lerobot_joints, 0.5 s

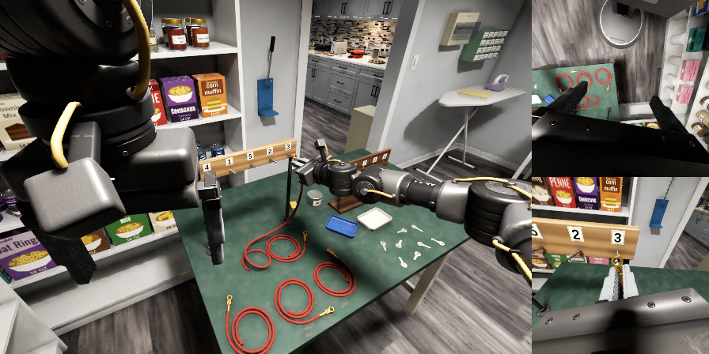R joints 80 38 -97 75 0 -19 -107, 826 -245 1140, 92 30 -26, 37 -88 29, 10. L joints 149 14 -92 120 -65 54 -152, 310 63 1366, 0 0 -100, 0 100 0, 110. Torso joints 847. Camera 137 -16 1562, 82 -15 -56, -18 -98 0
{"right_j1.pos": 80.4, "right_j2.pos": 38.0, "right_j3.pos": -97.4, "right_j4.pos": 75.3, "right_j5.pos": 0.2, "right_j6.pos": -19.5, "right_j7.pos": -106.5, "right_grip.pos": 9, "left_j1.pos": 148.6, "left_j2.pos": 14.4, "left_j3.pos": -91.8, "left_j4.pos": 120.2, "left_j5.pos": -64.9, "left_j6.pos": 54.4, "left_j7.pos": -152.2, "left_grip.pos": 100, "t1.pos": 846.9}

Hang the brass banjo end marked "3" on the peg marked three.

{"right_j1.pos": 79.7, "right_j2.pos": 34.2, "right_j3.pos": -97.1, "right_j4.pos": 68.4, "right_j5.pos": 0.4, "right_j6.pos": -16.5, "right_j7.pos": -106.5, "right_grip.pos": 0, "left_j1.pos": 148.6, "left_j2.pos": 14.4, "left_j3.pos": -91.7, "left_j4.pos": 120.3, "left_j5.pos": -64.9, "left_j6.pos": 54.4, "left_j7.pos": -152.0, "left_grip.pos": 100, "t1.pos": 846.9}
